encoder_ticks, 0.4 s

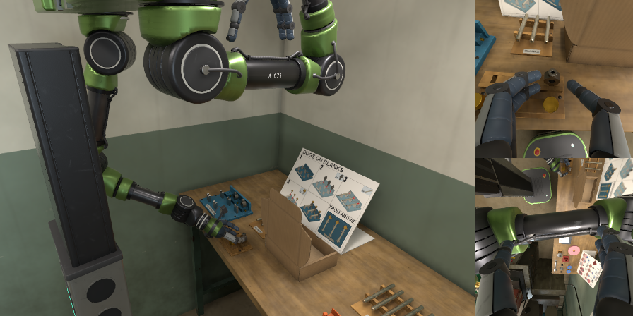R joints 0 78 130 0 112 0, 261 -219 1630, 0 0 -100, 100 0 0, 126, tips 0 -75 146, 12 74 147, -12 74 147. L joints -32 -26 91 82 -22 22, 390 31 917, 81 -15 -57, -18 -98 0, 40, tips 0 29 145, 12 -28 146, -12 -28 147. Torso joints 835. Base. Camera -189 -737 1642, 55 74 -39, 80 -60 0
2044,2931,3529,2045,3326,2050,126,0,-75,146,12,74,147,-12,74,147,1685,1754,3084,2976,1802,2300,40,0,29,145,12,-28,146,-12,-28,147,835,0,0,2048

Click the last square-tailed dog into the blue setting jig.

2044,2932,3530,2045,3325,2050,126,0,-75,146,12,74,147,-12,74,147,1724,1803,3010,3023,1761,2228,40,0,29,145,12,-28,146,-12,-29,147,835,0,0,2048
